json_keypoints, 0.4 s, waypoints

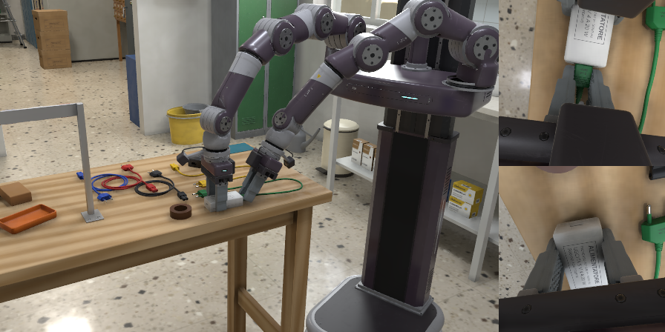R 570 -253 16, 0 0 -100, -41 -91 1, 44. L 490 -217 20, 48 -22 -85, -41 -91 0, 19. Base. Camera 1466 555 595, -73 -57 -37, -62 78 2
{"right": {"points": [570.6, -252.6, 136.0, 583.3, -223.7, 15.8, 557.0, -282.5, 16.2]}, "left": {"points": [432.3, -190.4, 122.0, 481.7, -234.2, 19.9, 497.8, -198.9, 19.9]}, "base": [0.0, 0.0, 0.000]}

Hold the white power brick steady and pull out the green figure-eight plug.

{"right": {"points": [569.5, -252.2, 135.3, 581.8, -227.7, 15.4, 559.5, -277.4, 15.3]}, "left": {"points": [428.2, -187.4, 122.8, 480.3, -222.2, 20.0, 488.6, -204.0, 19.9]}, "base": [0.5, 0.3, 0.001]}
